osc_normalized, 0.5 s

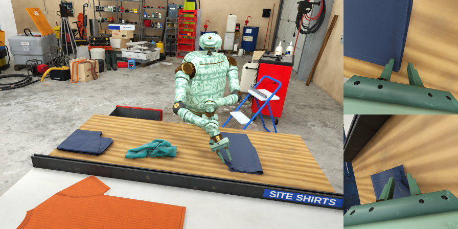R 649 -365 870, 62 8 -78, -60 -59 -54, 34. L 289 -155 850, 6 7 -100, -67 -73 -9, 36. Base. Camera 1452 -1382 1697, -73 55 -40, 59 81 3

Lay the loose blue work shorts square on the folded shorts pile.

[-0.309, -0.090, 0.304, -0.187, 0.259, 0.040, 0.38, -0.013, 0.014, 0.297, -0.200, 0.149, 0.229, 0.34, 0.000, 0.000, 0.000]
